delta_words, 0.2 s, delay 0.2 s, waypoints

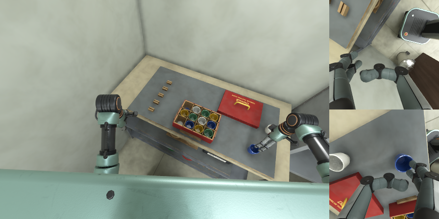R 549 721 242, -1 100 0, -73 0 -68, 19, tips 0 26 98, 12 63 147, -12 60 147. L -202 640 290, 0 100 7, 14 7 -99, 20, tips 0 -25 98, 12 -66 146, -12 -59 147. Base. Camera 1678, 0 85 52, 100 0 0

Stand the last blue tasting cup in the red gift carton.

R right 1 down 32 away 4 close 1t500501502i500500500m500500500 L right 0 tipnear 1 close 1t500499503i500500500m500500500 B500500500
